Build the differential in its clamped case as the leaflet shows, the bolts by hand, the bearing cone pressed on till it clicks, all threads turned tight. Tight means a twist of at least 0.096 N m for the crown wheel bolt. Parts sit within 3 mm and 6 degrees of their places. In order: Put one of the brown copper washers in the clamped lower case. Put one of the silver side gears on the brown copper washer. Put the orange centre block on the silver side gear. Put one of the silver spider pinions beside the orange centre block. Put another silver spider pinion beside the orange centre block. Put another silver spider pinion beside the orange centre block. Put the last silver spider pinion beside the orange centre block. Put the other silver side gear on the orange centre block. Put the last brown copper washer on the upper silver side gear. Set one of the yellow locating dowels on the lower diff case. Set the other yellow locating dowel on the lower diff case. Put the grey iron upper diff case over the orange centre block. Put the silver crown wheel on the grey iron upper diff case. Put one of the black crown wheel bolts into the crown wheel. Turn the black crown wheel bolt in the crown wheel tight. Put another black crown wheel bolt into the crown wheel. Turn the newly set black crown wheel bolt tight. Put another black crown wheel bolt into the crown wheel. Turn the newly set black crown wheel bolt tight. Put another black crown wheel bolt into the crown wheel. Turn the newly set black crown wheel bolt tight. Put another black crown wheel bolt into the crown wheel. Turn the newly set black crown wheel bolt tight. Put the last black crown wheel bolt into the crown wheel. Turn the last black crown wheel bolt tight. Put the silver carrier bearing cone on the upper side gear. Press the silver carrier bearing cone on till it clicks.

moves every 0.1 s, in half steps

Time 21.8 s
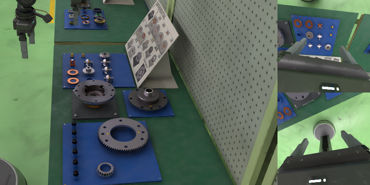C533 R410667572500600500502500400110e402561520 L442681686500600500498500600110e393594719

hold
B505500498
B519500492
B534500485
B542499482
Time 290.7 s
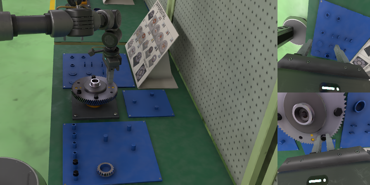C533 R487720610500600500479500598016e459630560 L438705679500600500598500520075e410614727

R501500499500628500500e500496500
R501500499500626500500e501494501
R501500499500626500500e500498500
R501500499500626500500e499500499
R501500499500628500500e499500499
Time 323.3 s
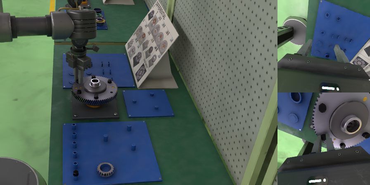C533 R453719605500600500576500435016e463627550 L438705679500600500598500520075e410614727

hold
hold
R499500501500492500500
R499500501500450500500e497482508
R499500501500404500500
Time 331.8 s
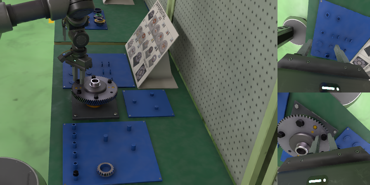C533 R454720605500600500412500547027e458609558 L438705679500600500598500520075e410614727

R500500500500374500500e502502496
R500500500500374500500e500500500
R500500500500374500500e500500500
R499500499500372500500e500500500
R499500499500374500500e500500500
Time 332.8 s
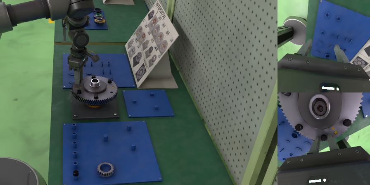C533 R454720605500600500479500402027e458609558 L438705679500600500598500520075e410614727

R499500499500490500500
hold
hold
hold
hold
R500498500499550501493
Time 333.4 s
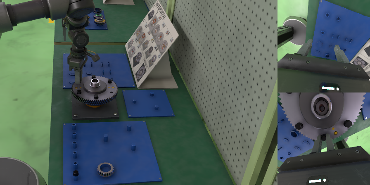C533 R453720605500600500479500402016e458609558 L438705679500600500598500520075e410614727

R500500500499600501500
R500500500500626500500
R500500500500626500500
R500500500500628500500
R500500500500628500500
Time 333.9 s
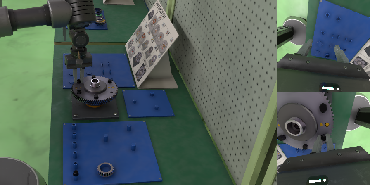C533 R453720605500600500403500474016e461616554 L438705679500600500598500520075e410614727

R500500500500626500500
R500500500500628500500e505524490
R500500500500628500500
R500500500499628499500
R501500499499626499500
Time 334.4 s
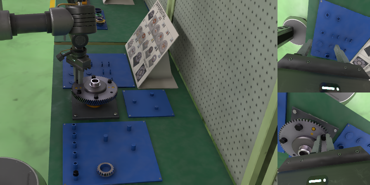C533 R453720605500600500435500576016e462623551 L438705679500600500598500520075e410614727

R501500499500626500500e500506497 Le500502500
R501500499500628500500
R501500499499628499500e500496503
R501500499499626499500e500498503
R501500499500626500500e500498503 Le499500501
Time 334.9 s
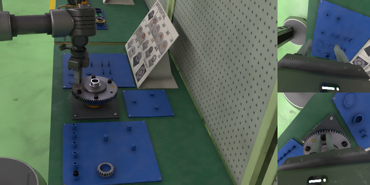C533 R453720605500600500540500592016e463625551 L438705679500600500598500520075e410614727

R501500499500628500500e500494500
R501500499500626500500e500496500
R501500499500626500500e500494500
R501500499500628500500
R501500499499626501500e500494503
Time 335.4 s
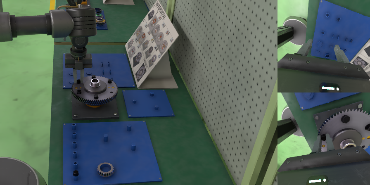C533 R453720605500600500600500504016e463625550 L438705679500600500598500520075e410615727

R501500499499624501500
R500500497500606500500
R500500497500578500500
R500498497500548500500e500504500 Le499500501
R500498497500526500511
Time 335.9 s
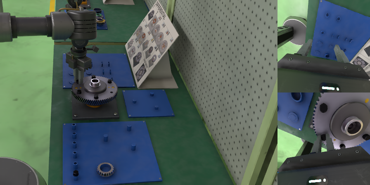C533 R453720605500600500577500437016e463627550 L438705679500600500598500520075e410614727

hold
hold
R499500499500500500500
R500502500500492500500
R499500501500450500500
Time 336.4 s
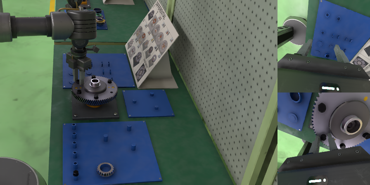C533 R454720605500600500579500438027e463627550 L438705678500600500598500520075e410614727

R500498500500404500500
R497500500500378500500e495470512
R500500500500372500500
R500500500500372500500
R500498500500372500500
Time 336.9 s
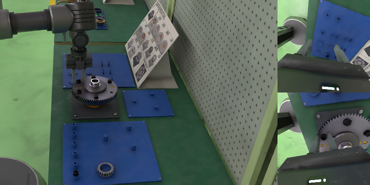C533 R453720605500600500592500540027e462621552 L438705679500600500598500520075e410614727

R500500500500372500500e492466515
R500498500500374500500
R500498500500372500500
R499500499500372500500
R500500500500372500500e489470518
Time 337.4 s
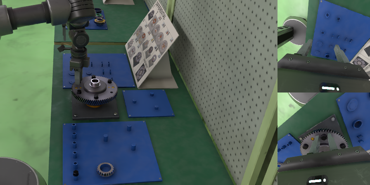C533 R453720605500600500504500600027e460614556 L438705679500600500598500520075e410614727

R500500500500374500500
R500498500500374500500e495484507
R497500500501374501500
R500500500501374501500e502500496
R501500499500372500500e500502500
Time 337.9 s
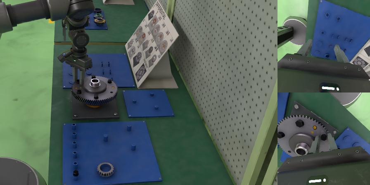C533 R453720605500600500412500547027e458610558 L438705679500600500598500520075e410614727

R500500500500372500500e501506499
R500498500500374500500
R500500500500374500500e500498500
R500500500500372500500e503504495
R500500500501372501500
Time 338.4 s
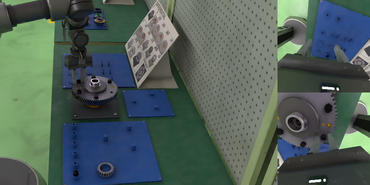C533 R453720605500600500420500440027e459610558 L438705679500600500598500520075e410614727

R500500500501376501500e499498501
R500498500500396500500e501506499
R497500500500422500500
R500500500500452500500
R500500500500474500483
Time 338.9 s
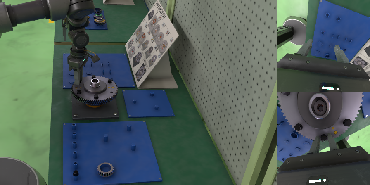C533 R453720605500600500479500402027e458610558 L438705679500600500598500520075e410614727

hold
hold
R499500499500500500500
hold
hold
R500500500500500500493
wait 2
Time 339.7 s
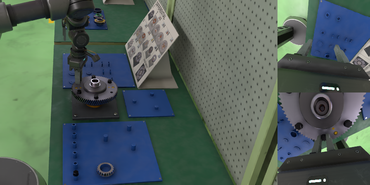C533 R453720605500600500481500402016e458609558 L438705679500600500598500520075e410614727

R500500500500546500500
R500500500500592500500
R500500500500616500500
R500500500500616500500
R500500500500618500500
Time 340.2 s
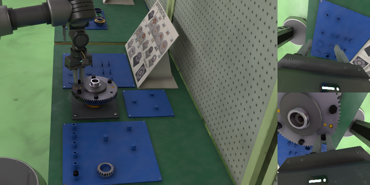C533 R453720605500600500415500447016e460614555 L438705678500600500598500520075e410614727

R500500500500620500500e506522489
R500500500500618500500
R500500500500618500500
R500500500500618500500
R500500500500616500500
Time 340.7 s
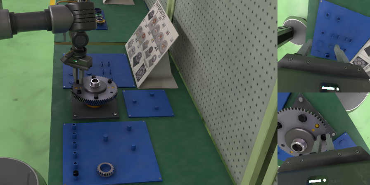C533 R453720605500600500411500546016e462621552 L438705679500600500598500520075e410614727

R501500499500618500500
R501500499500618500500
R501500499500616500500e500502500 Le500502500
R501500499500616500500
R501500499499618499500e501500501
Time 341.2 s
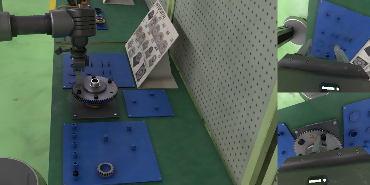C533 R453720605500600500495500600016e463625550 L438705679500600500598500520075e410615727

R501500499500618500500e498496504 Le499500501
R501500499500618500500
R501500499500614500500e499494501
R501500499500604500500
R501500499500592500500e500502503
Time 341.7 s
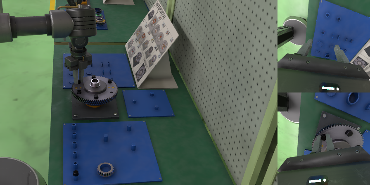C533 R453720605500600500580500560016e463625550 L438705679500600500598500520075e409615727

R501500499499580501500e500496503
R501500499500572500500e498488504
R501500499500562500500
R501500499500548500500
R500500500500530500500
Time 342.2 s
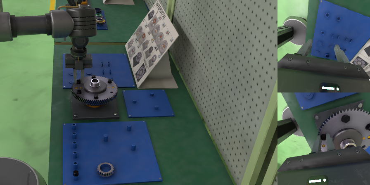C533 R453720605500600500599500512017e463625550 L438705679500600500598500520075e410615727

hold
hold
hold
R500500500500502500510
R500500500500502500509
hold
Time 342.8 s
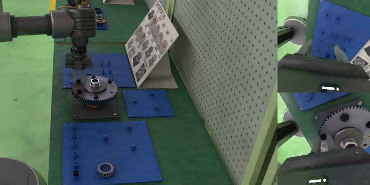C533 R453720605500600500600500509027e463626550 L438705679500600500598500520075e410615727

hold
hold
hold
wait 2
R500476500
R502450496500498500500e497444497
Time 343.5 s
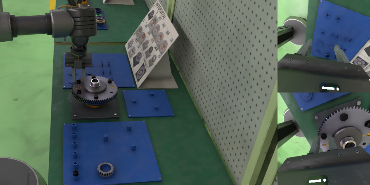C533 R454717605500600500600500509026e463625550 L438705679500600500598500520075e410615727

R504434472500488500500e498420477
R505438442500474500500e503424446
R508460404500458500500
R512484379500446500503
R514500369499440501500
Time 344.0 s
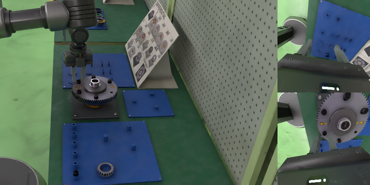C533 R456707584501600500591499540026e464610534 L438705679500600500598500520075e410614727

R513502370499440501500
R513500370499440501500e488486376
R513498370500440500500e479486374
R513498370500440500500e470492374
R513500368500438500500e461498376
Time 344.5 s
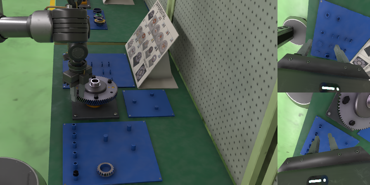C533 R459707551500600500558500582029e460607501 L438705679500600500598500520075e410614727

R511502369500440500500
R513502370497440500503
R513500370497440500500
R513498370500438500500e427520386
R511500369500438500500e421528391
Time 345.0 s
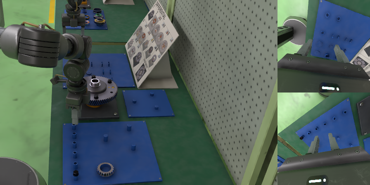C533 R463707518500600500508500600032e445609470 L438705679500600500598500520075e410614727

R513502370500438500500e420524405
R514510369499436499500e424522421
R514524378499434499500e433522437
R510554397499434499500e451542455
R509578420499438499500e470556470
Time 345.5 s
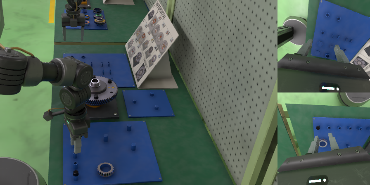C533 R466715488500600501454500589032e427617450 L438705679500600500598500520075e410614727

R507580445497450500500e487556485
R505562466497464500500
R502534487500480500500
hold
hold
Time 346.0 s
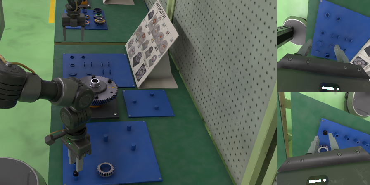C533 R466725481500600500435500576032e426625448 L438705679500600500598500520075e410615727

hold
R500502500
hold
hold
hold
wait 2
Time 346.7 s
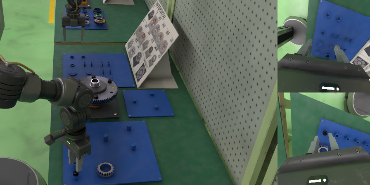C533 R466725481500600500435500576032e426625448 L438705678500600500598500520075e410615727

R501516504500502500500
R500530508
R500540508500502500500
R500538506
R500532503
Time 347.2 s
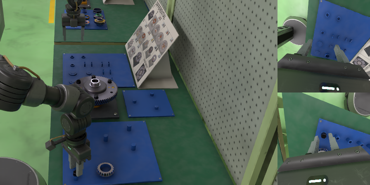C533 R466733483499600500436500577032e428628450 L438705678500600500598500520075e410615727

R500522500
R500510500
hold
hold
R500500500500502500468
hold
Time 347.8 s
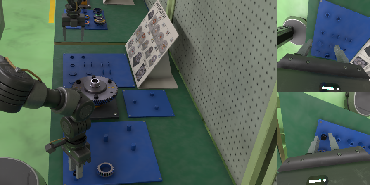C533 R466736483500600500437500578032e429630451 L438705678500600500598500520075e410615727

hold
hold
hold
hold
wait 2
R500482500
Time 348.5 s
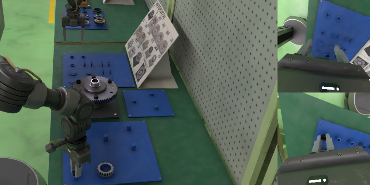C533 R466735483500600500437500578016e429630451 L438705678500600500598500520075e410615727

R500462500e484496488 Le500500500
R499442501
R497428500
R500402500
R501386504500498500500e485450495
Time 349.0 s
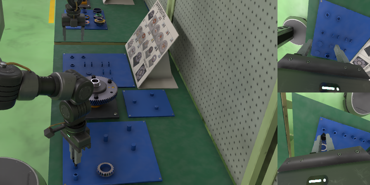C533 R466717483500600500437500578016e424625447 L438705678500600500598500520075e410615727

R506390527500488500500
R511408554499474501500
R521446589499458501500e561452553
R529480616499446501500
R531498631499440501500
